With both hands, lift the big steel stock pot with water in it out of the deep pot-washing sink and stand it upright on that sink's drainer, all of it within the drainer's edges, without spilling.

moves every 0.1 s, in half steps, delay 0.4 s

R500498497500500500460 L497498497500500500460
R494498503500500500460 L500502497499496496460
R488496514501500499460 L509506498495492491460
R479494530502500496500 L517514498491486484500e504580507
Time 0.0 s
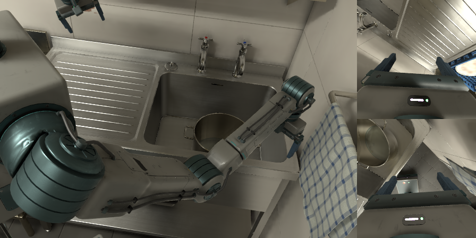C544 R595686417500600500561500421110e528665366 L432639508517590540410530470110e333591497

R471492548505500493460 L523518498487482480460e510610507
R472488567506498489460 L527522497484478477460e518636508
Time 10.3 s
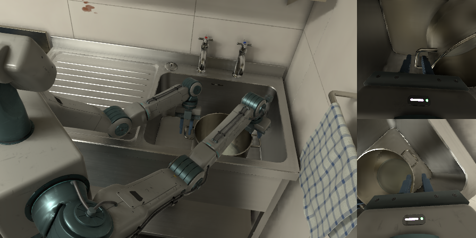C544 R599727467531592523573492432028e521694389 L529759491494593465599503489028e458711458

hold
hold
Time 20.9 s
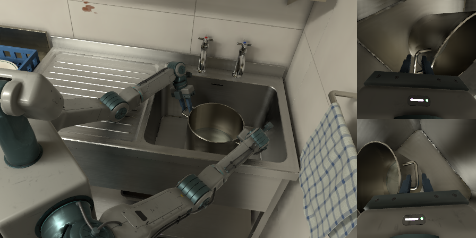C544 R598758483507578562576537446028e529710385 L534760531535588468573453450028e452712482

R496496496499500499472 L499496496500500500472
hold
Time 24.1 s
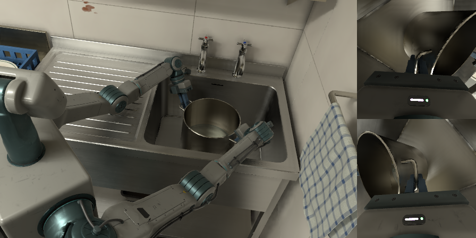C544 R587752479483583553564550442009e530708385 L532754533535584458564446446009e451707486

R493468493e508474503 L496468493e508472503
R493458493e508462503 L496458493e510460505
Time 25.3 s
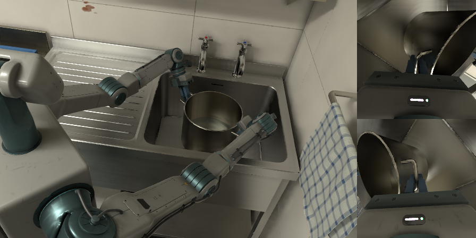C544 R587740479483583553564550442009e530696385 L532742533535584458564446446009e451696486

R493422490e508426503 L495420491e510422505
R492422491e508426503 L493420490e510424505
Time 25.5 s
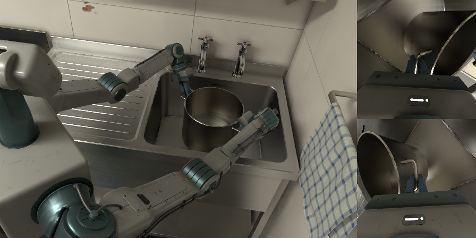C544 R587733479483583553564550442009e530689385 L532735533536584459564446446009e451689486

R492426491e508426503 L493422490e510424505
R492424491e508426503 L495422491e510422505
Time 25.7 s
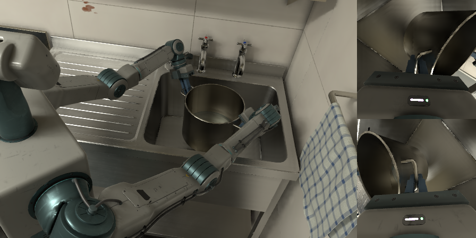C544 R587728479483583553564550442009e530684385 L532730533535584458564446446009e451684486

R493424490e508428503 L495422491e510422505
R493422490e508428503 L496422490e510422505
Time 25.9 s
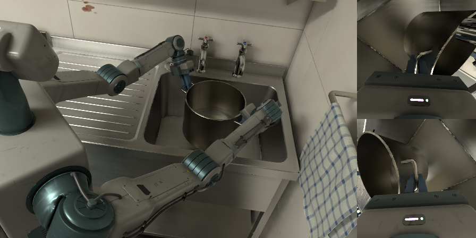C544 R587725479483583553564550442009e530682385 L532726533535584458564446446009e451681486

R492422488e508428503 L495422488e510424505
R492424488e508426503 L495422488e510422505
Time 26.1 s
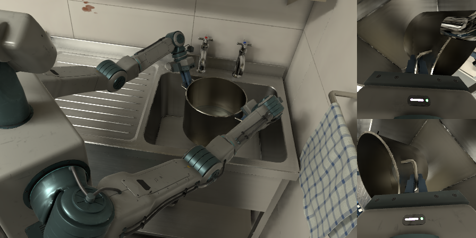C544 R587719479483583553564550442009e530675385 L532720533536584458564446446009e451674486

R491422490e508426503 L493420490e510422505
R492424491e508426503 L493420490e510422505
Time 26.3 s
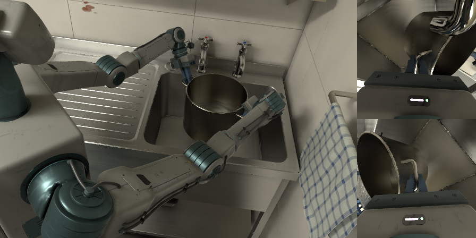C544 R587714479483583553564550442009e530670385 L532716533536584458564446446009e451669486

R492422491e508426503 L493420490e510422505
R491424490e508424503 L493422490e510422505
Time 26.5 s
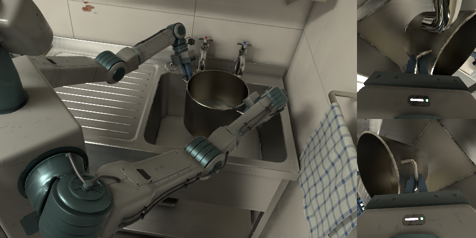C544 R587709479483583553564550442009e529665385 L532711533535584458564446446009e451665486

R491424490e508424503 L493422490e510420505
R491420490e508424503 L493420490e510418505
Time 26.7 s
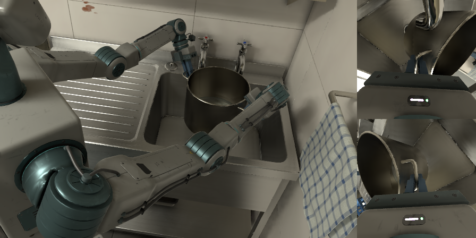C544 R587705479483583553564550442009e530663385 L532707533535584458564446446009e451662486

R492422488e508424503 L493420490e510418505
R492426488e508424503 L495424488e511418503
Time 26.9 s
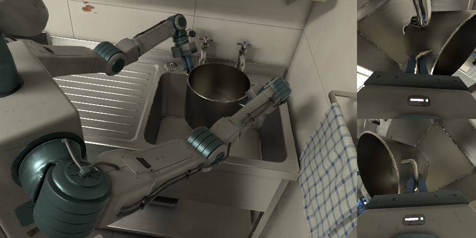C544 R587699479483583553564550442009e529656385 L532701533535584458564446446009e451655486

R492436488e508424503 L495434488e511420503
R492446488e510434505 L495444488e514436503
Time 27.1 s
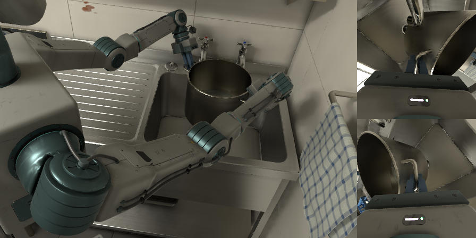C544 R587695479483583553564550442009e529651385 L532696533535584458564446446009e451650486

R491458490e510450505 L493456490e514452506
hold
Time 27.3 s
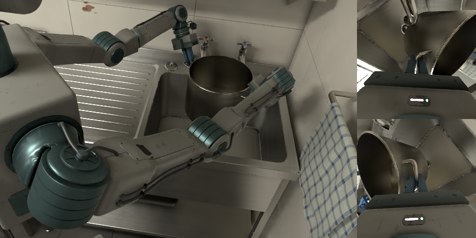C544 R587690479483583553564550442009e529646385 L532691533535584458564446446009e451645486

hold
hold
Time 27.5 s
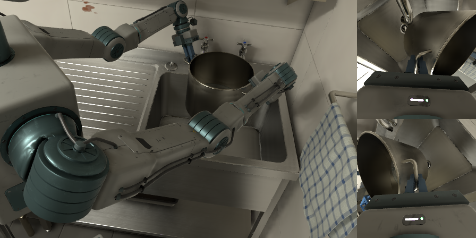C544 R587686479483583553564550442009e529641385 L532688533536584459564446446009e451641486

hold
hold
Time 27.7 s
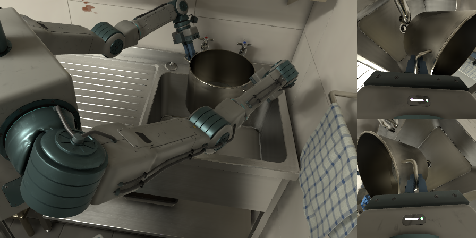C544 R587684479483583553564550442009e529640385 L532686533535584458564446446009e451640486

R485476489503498500500 L486474488
R476474489506496503500 L477474486501496499500
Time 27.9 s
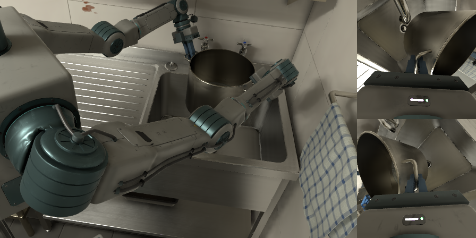C544 R587684479483583553564550442009e529640385 L532686533535584458564446446009e451640486

R465474491508494506500 L461474484
R452472492511492509500 L447474481500494500500
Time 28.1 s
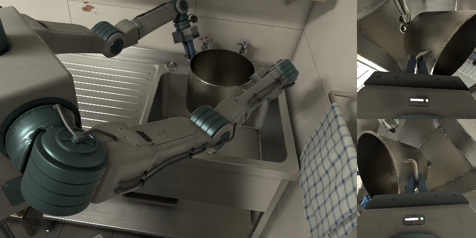C544 R587684480483583553564550442009e529640385 L532686533535584458564446446009e451640486

R435470494515490513500 L426472478499492499500
R421468497519488518500 L408472476501490499500
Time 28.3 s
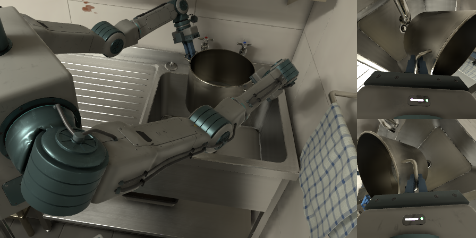C544 R586684479483583553564550442009e529641385 L532686533535584458564446446009e450641486

R409470499520486519500 L395472474501488499500
R405470500519484521500 L389472471501486499500
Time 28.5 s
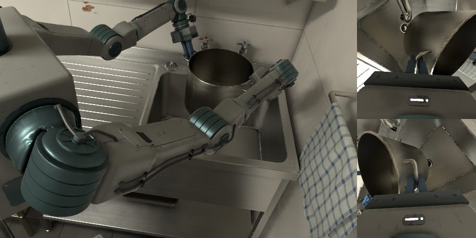C544 R585684480481582554564552443009e529642385 L530685533536584459565446446009e448644486

R405472500517484522500 L387474471499486499500
R405474500517482522500 L388478470499486499500
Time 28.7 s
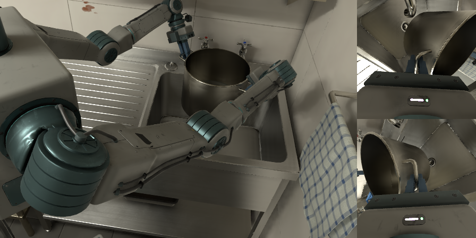C544 R580683480475579556562558447009e526647384 L523685531537584460566446448009e440654485

R407476502516482523500 L389480471500486500500
R407478502515482522500 L389480471500486500500
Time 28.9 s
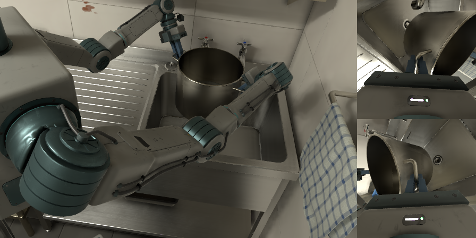C544 R574682481470575559561563451009e524649383 L517684530538584461568446450009e435657484

R406478505515480522500 L389480471501486499500
R405478506513478520500 L389482471501486499500
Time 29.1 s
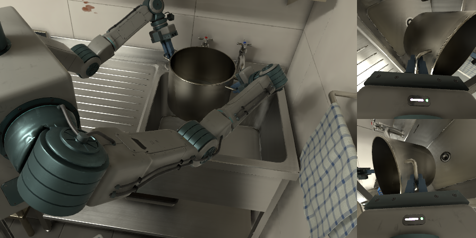C544 R565681482461569561558570458009e520654383 L505683528540584463570446454009e421666484

R404478504512478522500 L388482470501484499500
R404480504510478523500 L388482470500484500500
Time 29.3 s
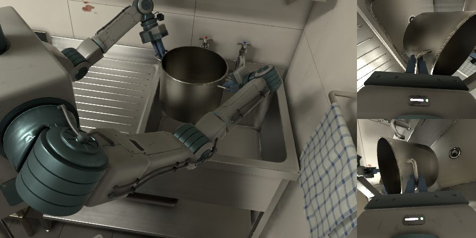C544 R559680482456565562555574462009e519655383 L499683527541584464572446456009e415668484

R402482506509476524500 L390482468500484500500
R402482506509474524500 L391482470500486500500
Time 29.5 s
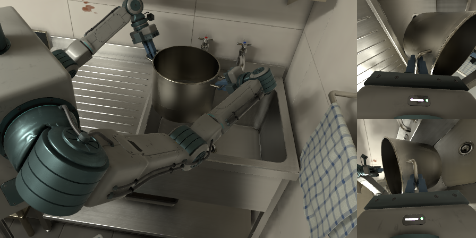C544 R550680484447558562551580469009e515658384 L487683525543584467574446460009e398671485

R401482504509474524500 L391484470500486500500
R401484504508474523500 L390486468500486500500
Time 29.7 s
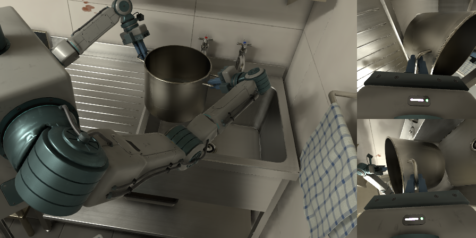C544 R543679485440553560548584474009e512659385 L478683523545584469576446463009e385670486

R401492504506472524500 L391494467500484500500
R404502504505472523500 L397502467500484500500
